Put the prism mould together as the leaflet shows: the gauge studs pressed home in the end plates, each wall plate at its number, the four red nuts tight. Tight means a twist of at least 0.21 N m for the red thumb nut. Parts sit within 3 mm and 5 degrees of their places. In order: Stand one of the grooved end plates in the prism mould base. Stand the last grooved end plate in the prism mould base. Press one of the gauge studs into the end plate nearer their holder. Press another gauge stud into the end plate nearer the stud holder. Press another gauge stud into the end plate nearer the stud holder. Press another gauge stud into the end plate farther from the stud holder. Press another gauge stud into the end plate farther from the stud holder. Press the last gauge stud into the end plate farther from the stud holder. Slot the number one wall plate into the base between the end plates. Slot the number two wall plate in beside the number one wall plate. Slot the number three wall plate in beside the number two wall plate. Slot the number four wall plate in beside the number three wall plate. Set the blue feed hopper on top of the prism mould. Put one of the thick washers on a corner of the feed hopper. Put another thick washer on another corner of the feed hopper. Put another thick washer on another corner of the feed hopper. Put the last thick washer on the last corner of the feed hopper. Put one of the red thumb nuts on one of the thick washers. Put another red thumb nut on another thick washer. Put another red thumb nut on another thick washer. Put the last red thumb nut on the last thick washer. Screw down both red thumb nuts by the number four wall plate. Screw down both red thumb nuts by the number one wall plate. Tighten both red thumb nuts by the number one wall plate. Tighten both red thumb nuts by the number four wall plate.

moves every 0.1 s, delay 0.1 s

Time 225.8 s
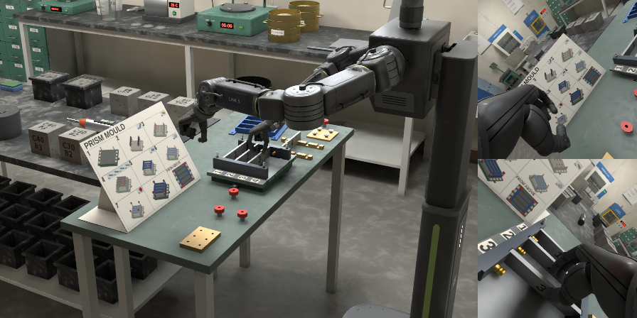C524 R513727781499600503412498547022t512521604i520557606m505557605r492534554l482533549e590659816 L465681691500600500572500431011t514477591i514444592m506463562r492466556l482467550e535631622

R522490535e522488528
R529492546499501500500e532487534
R533495554499501500500e539487536
R535497557e543487534
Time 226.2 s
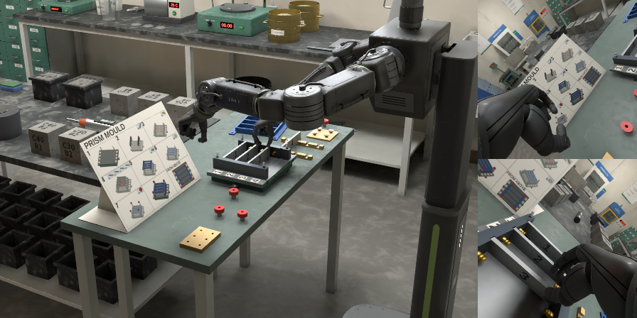C524 R520724793499600502412498547022t512522604i520557606m505557605r492534555l482533550e600655827 L465681691500600501572500431011t514477591i514444592m506463562r492466556l482467550e535631622

R536499558e545487531
R536501558499501499500e546487527
R536505557e545488523
R535511557e541491518
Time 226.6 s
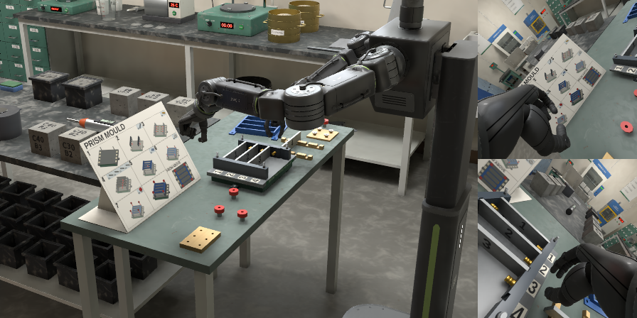C524 R532724812499600501412499548022t512522604i520557606m505557605r492534555l482533550e615651837 L465681691500600501572500431011t514477591i514444592m506463562r492466556l482467550e535631622

R533517554499501500500
R531521550
R527521542
R521518532499500500500
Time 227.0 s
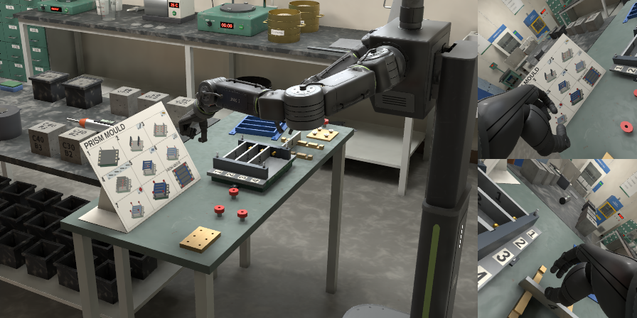C524 R542730829499600500413499549022t512522604i520557606m505557605r492534555l482533550e627650841 L465681691500600500572500431011t514477591i514444592m506463562r492466556l482467550e535632622

R514512521
hold
hold
R501500501
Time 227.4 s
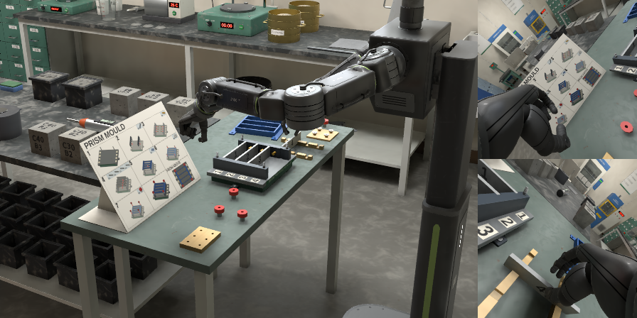C524 R547734836499600499413500549022t512522604i520557606m505557605r492534555l482533550e630650841 L465681691500600500572500431011t514477591i514444592m506463562r492466556l482467550e535632622

hold
hold
R501508500
R501516500501500499500t500503500i500496500m500497500
R501521499t500505500i500494500m500495500
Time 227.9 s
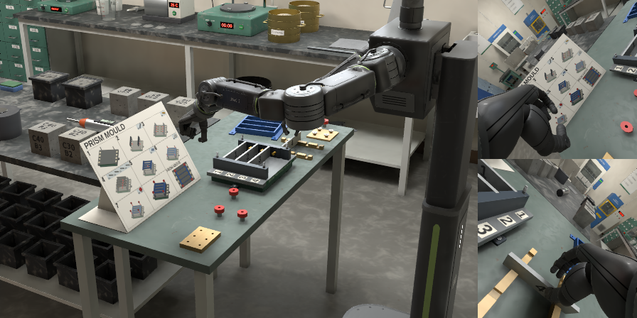C524 R546735836500600500413500549022t512522604i520557606m505557605r492534555l482533550e629651841 L465681691500600500572500431011t514477591i514444592m506463562r492466556l482467550e535632623

R501520499i500494500m500495500
R500513499t500505500i500493500m500495500
R501507500t500504500i500493500m500495500
Rt500504500i500493499m500495500
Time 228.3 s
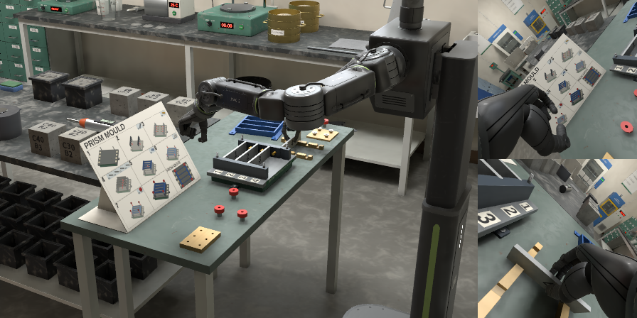C524 R546741836501600500413500549010t512527604i520549606m505550605r492534555l482533550e627654839 L465681691500600500572500431011t514477591i514444592m506463562r492466556l482467550e535632622

Rt500504500i499498499m500495500
Rt501500500i499500499m500495500
Rt500503499i499497499m500499499
Rt501510497i499493498m500496497r500500499l500500499
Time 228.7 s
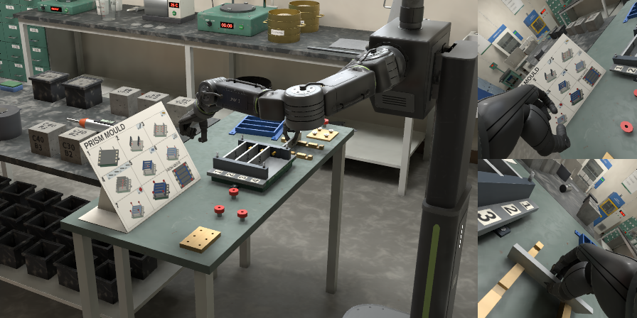C524 R546742836500600500413500549006t512528605i520547605m505546606r492534555l482533550e627654839 L465681691500600500572500431011t514477591i514444592m506463562r492466556l482467550e535632622

Rt502518494i498491497m499494496r500500497l500500498
Rt502521492i498489496m499491496
Rl501500498
R501496500r500500498l501501498
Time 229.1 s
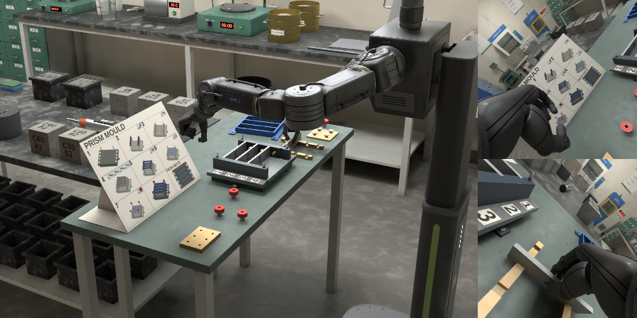C524 R546742836500600500413500549003t513530604i520546606m505546605r492534553l482533548e627654839 L465681691500600500572500431011t514477591i514444592m506463562r492466556l482467550e535632622

R501491499i496489495r500500498e499493502
R500481497m499491495r499500498l500500498e499488504
R498467492
R495456484499500499500r500500498l500500498
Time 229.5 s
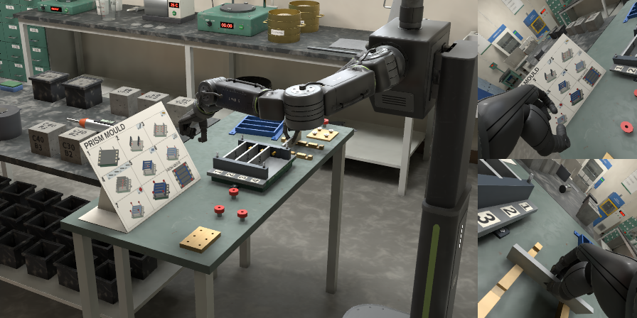C524 R546738836500600500413500549003t512530605i519545606m505546605r492534550l483533546e628651840 L465681691500600500572500431011t514477591i514444592m506463562r492466556l482467550e535631622

R491446475498500498500
R488441467498500497500
R486440462498500496500r500501498l500501499e484477503
R484445457498500496500e477480500
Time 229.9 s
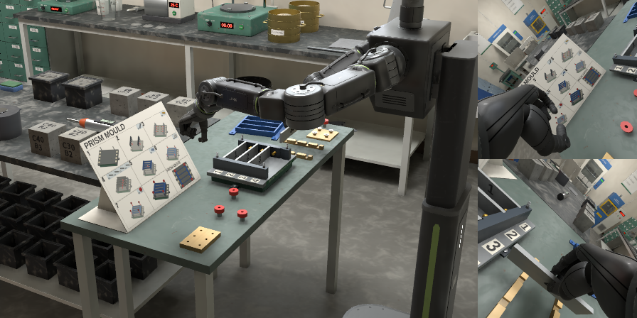C524 R543722828502600499413503549003t512530605i519545606m504545605r492534549l482533544e627644842 L465681691500600500572500431011t514477591i514444592m506463562r492466556l482467550e535631622

R482454452498500496500e467484495
R479466445498500496500e460492490
R477480438498500497500r499501499l500501499e453499484
R476490434498500497500e447505477
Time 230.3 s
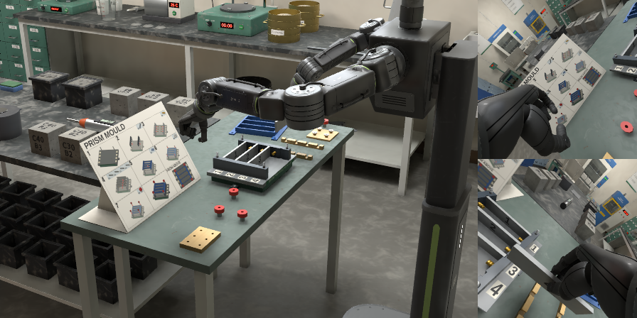C524 R537708812507600497413507549003t512530605i519545606m504545605r492535547l482534543e615641840 L465681691500600500572500431011t514477591i514444592m506463562r492466556l482467550e535631622

R475495431498500497500e442501471
R476502433498499497500e440494466
R477511438498499497500e444494463
R481522448498500497500e453501463
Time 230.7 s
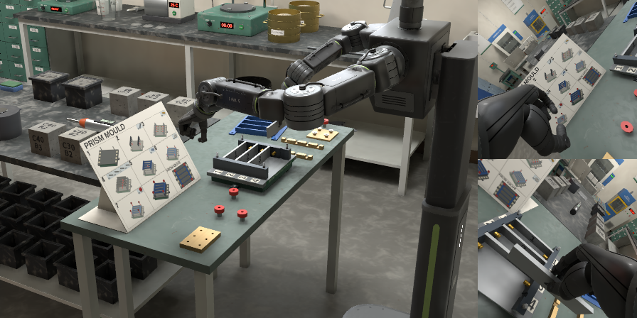C524 R528708790511599495413512549003t512530605i519545606m504545605r491536547l482535543e596641829 L465681691500600500572500431011t514477591i514444592m506463562r492466556l482467550e535631622

R486532460498500497500
R492534473
R496529484
R499518492499500500500
